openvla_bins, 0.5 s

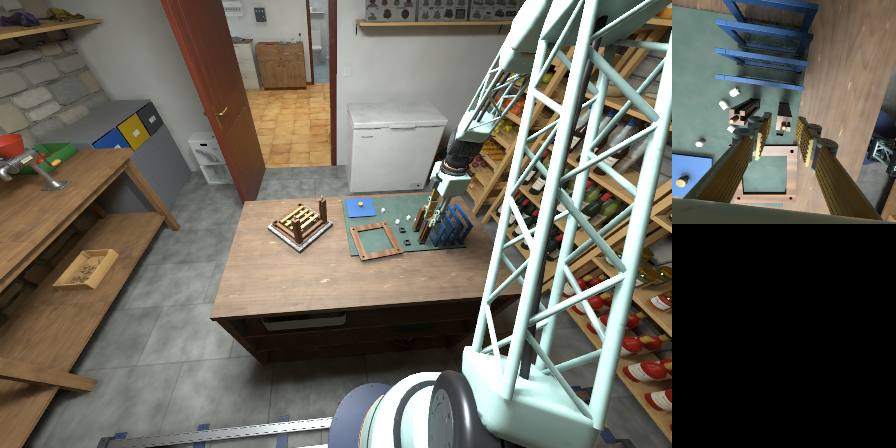R 414 -27 966, 0 69 72, 9 72 -69, 44. Base. Head -5 47. Camera 1707, 0 -69 -73

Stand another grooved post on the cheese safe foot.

128 139 140 128 128 128 64 128 128 128 128 128
